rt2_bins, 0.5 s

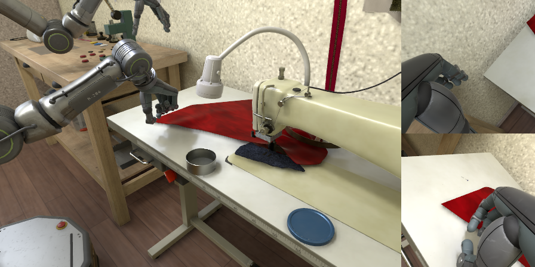R 619 -130 43, -3 -1 -100, 69 72 -3, 6, tips 20 39 128, 21 73 130, 8 52 88, -12 47 79, -25 47 71. L 729 266 254, 0 0 -100, -100 0 0, 114, tips 18 13 147, 25 -124 148, 5 -124 149, -15 -125 145, -33 -123 122. Camera 464 -862 414, 33 80 -50, 92 -40 -4

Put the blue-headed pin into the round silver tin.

0 175 205 118 134 121 171 241 128 128 128 128 128 128 128 128 128 128 128 128 128 128 128 128 128 128 128 128 128 0 128 128 128 128 128 128 128 128 128 128 128 128 128 128 128
